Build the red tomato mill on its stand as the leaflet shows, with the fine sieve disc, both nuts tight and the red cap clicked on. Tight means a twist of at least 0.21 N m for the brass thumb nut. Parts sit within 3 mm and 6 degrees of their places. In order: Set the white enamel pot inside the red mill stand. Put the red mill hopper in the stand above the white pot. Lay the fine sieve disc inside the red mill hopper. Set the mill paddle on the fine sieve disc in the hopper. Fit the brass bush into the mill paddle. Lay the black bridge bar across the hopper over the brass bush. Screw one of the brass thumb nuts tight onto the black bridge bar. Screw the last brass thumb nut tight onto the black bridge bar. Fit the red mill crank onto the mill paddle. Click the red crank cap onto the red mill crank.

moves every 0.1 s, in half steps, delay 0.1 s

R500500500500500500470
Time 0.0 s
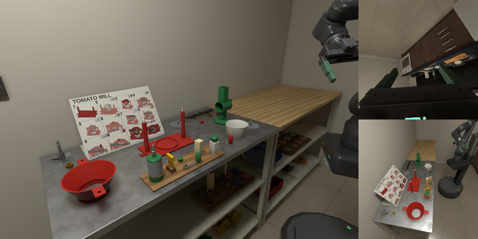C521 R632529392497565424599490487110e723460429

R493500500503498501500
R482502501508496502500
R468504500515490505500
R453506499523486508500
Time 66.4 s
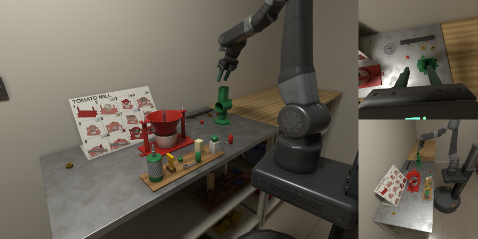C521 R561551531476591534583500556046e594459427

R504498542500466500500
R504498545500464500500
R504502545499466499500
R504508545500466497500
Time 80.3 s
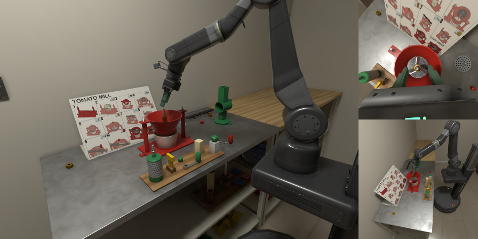C521 R480563467463592508518498598052e568463417

R544512588514484488500
R546530591515484487500
R546536591517484488500
R546538591517484491500
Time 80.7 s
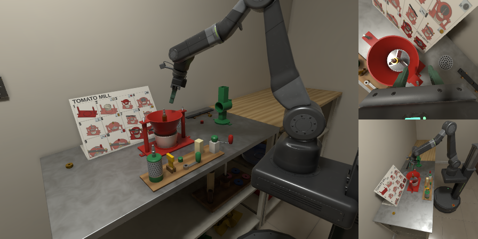C521 R489566486470594513505488599052e568464423

R546536591515482490500
R546536591512482490500
R546536591511484491500
R545534589510484493500
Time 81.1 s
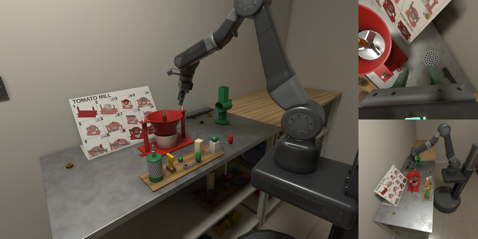C521 R499575507474595519490478597052e564468433

R546534588507482490500
R546536588504480490500
R545536586501480490500
R545536586498482490500
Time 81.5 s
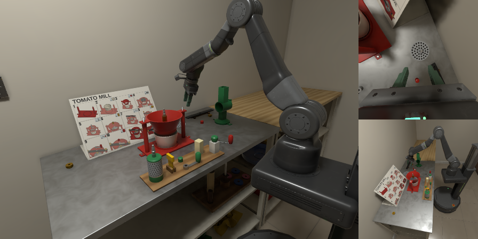C521 R509583526478596519475476594052e562475447

R546536585495482487500
R546536585493480487500
R546536585493480487500
R548536584491480486500
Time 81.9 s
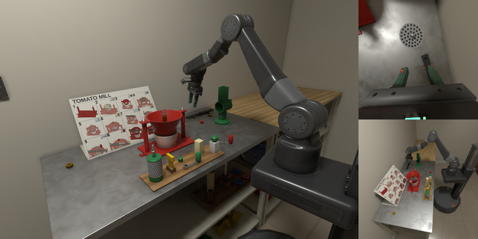C521 R519591546484598511459483590052e561486463

R548536584490480485500
R546536582492482485500
R543540577494484486500
R534540563495486487500
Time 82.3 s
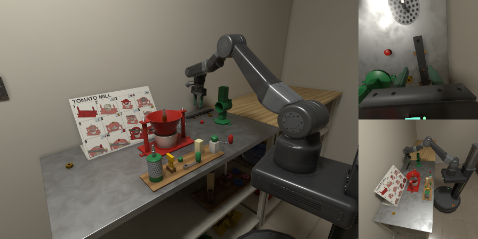C521 R529600565495600503445495583052e560503480

R522540538497490492500
R510530515
R503514503
hold
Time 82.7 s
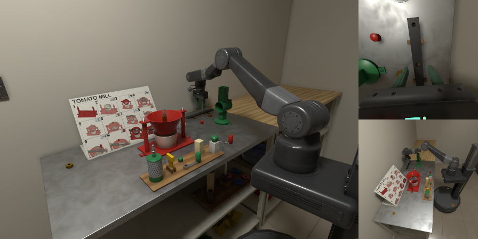C521 R534608572499600500440500580052e560517488

R500498497500500500500
hold
hold
hold
hold
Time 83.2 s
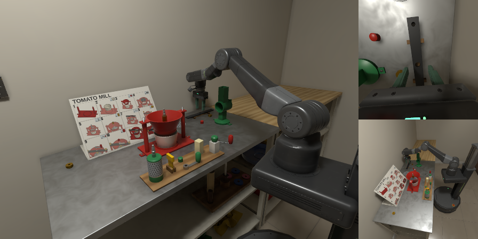C521 R534608572499600500440500580052e560517489

R498496496
hold
R498498496
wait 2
R501508496
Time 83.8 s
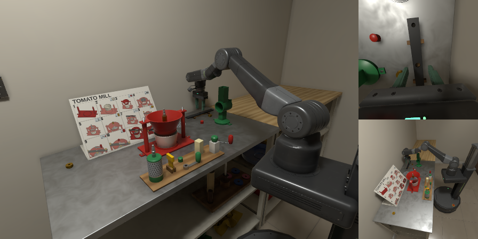C521 R533608572499600500440500580052e559517488

R501520496501498499500
R501532496
R500536497500498500500
R500532497
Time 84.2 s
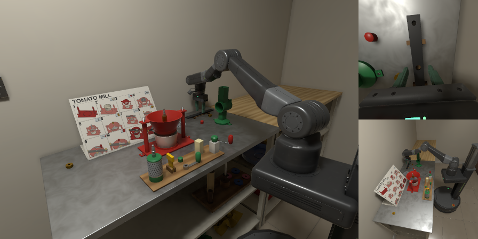C521 R533614572500600500439500579052e559519489

R500522497
hold
R500500497
hold
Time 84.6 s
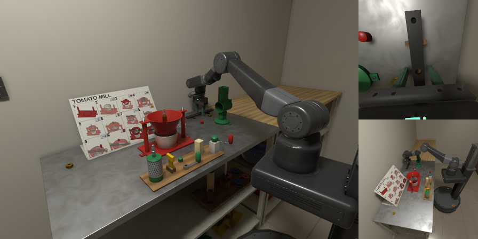C521 R533618572500600500438500579052e558521490

hold
R500498497500500500460
R500498497500500500460
R500498497500500500460
R500496497500500500460
hold
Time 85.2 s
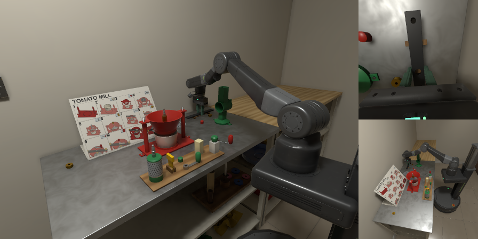C521 R533618572500600500438500579030e558522490

hold
R500488497
R498472496
R491454480
R482442458
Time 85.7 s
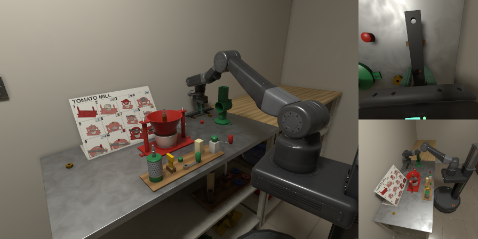C521 R533614571500600500438500579030e558520490

R471434440
R465432432
R465432429
R467432427
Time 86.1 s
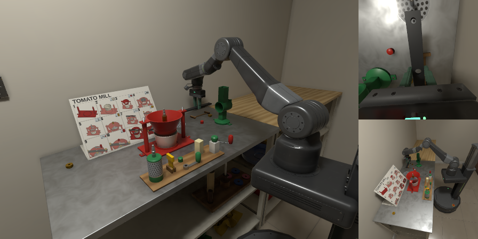C521 R526600558500600500438500579030e557506480

R465432426
R465432426
R465434426
R465436426
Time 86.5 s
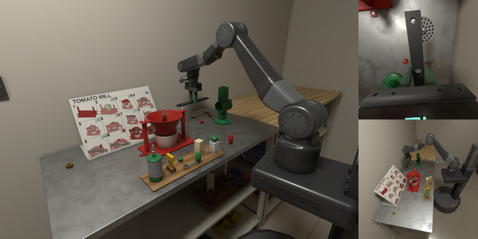C521 R519586542500600500438500579030e557492467

R462440423
R461444422
R461450419
R461454416
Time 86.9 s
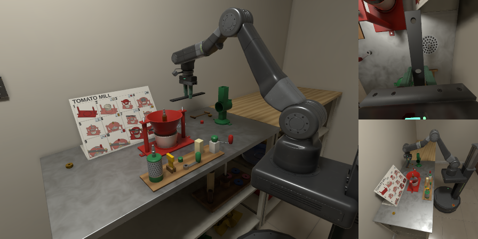C521 R510573526500600500438500579030e557482454

R459458415
R458464413
R458472411
R456480409
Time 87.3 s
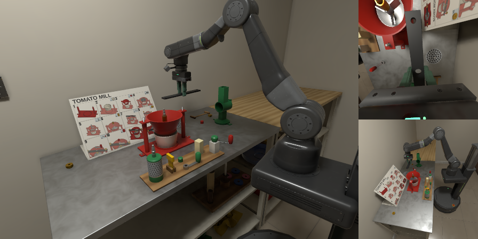C521 R501565507500600500439500579030e557475442

R456486409
R456492409
R456496406
R456498406
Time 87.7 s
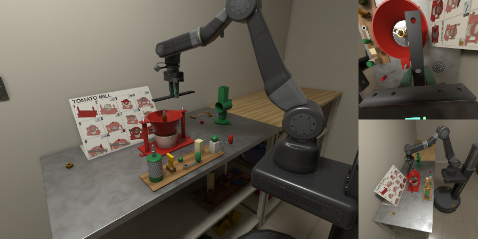C521 R491563487500600500439500579030e557471431

R458500411499502501500
R461506416
R468514434
R482524461
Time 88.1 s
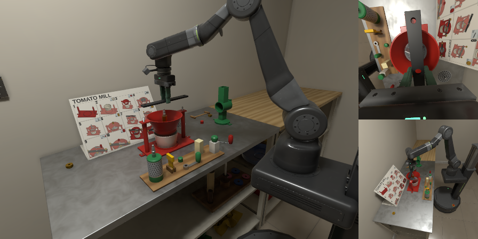C521 R481564468500600500439500579030e555470423

R494522483
R500510494
hold
hold
